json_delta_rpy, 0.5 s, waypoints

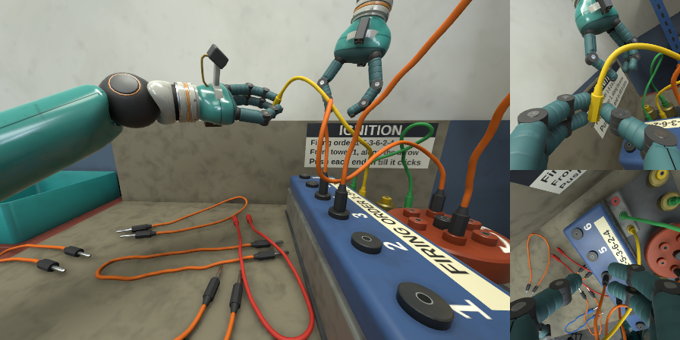R 556 -212 1116, 4 20 -98, -59 -78 -18, 27, tips 0 -23 146, 12 22 146, -12 21 146. L 559 -69 1118, 38 -92 4, -74 -33 -58, 8, tips 0 13 145, 12 -11 147, -12 -14 146. Base. Head -4 13. Camera 201 -7 1072, 97 -7 -23, -7 -100 0

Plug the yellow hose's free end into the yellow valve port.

{"right": {"position": {"x": 20.5, "y": 105.5, "z": 71.2}, "rotation": {"roll": -5.9, "pitch": -16.4, "yaw": 36.3}, "thumb": {"thumb_x": 0.0, "thumb_y": -0.6, "thumb_z": -0.2}, "index": {"index_x": 0.0, "index_y": 0.0, "index_z": 0.1}, "middle": {"middle_x": 0.0, "middle_y": -0.2, "middle_z": 0.0}}, "left": {"position": {"x": -0.2, "y": 0.2, "z": 0.6}, "grip": 0.00, "thumb": {"thumb_x": 0.0, "thumb_y": -10.1, "thumb_z": -4.1}, "index": {"index_x": 0.0, "index_y": 10.0, "index_z": -4.0}, "middle": {"middle_x": 0.0, "middle_y": 8.7, "middle_z": -3.0}}, "base": {"forward": 0.1, "left": 0.0, "turn_left": 0.0}}
